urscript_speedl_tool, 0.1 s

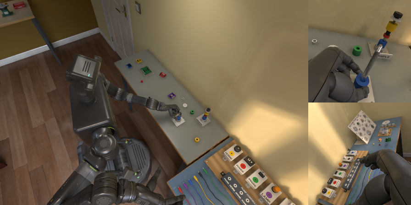R 51 642 94, 65 54 54, 62 4 -78, 96, tips 15 -12 123, 21 106 124, 4 106 125, -13 107 122, -28 104 102. L 167 1065 594, 55 62 -55, -71 0 -71, 12, tips 15 -28 124, 15 -65 125, 7 -45 63, -10 -43 56, -22 -42 51. Base. Camera 1962, -1 83 56, 100 1 0

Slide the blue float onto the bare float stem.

speedl(in_tool([0.000, 0.000, 0.000, 0.00, 0.00, 0.00]), a=5) # right
rq_move(0) # right
set_thumb([0.000, 0.000, 0.000]) # right
set_index([0.000, 0.000, 0.000]) # right
set_middle([0.000, 0.000, 0.000]) # right
set_ring([0.000, 0.000, 0.000]) # right
set_little([0.000, 0.000, 0.000]) # right
speedl(in_tool([-0.004, -0.004, 0.002, 0.00, 0.00, 0.00]), a=5) # left
rq_move(255) # left
set_thumb([-0.013, 0.045, 0.010]) # left
set_index([-0.007, -0.038, 0.011]) # left
set_middle([0.000, 0.000, 0.000]) # left
set_ring([0.000, 0.000, 0.000]) # left
set_little([0.000, 0.000, 0.000]) # left
set_base([0.000, 0.000, 0.00])
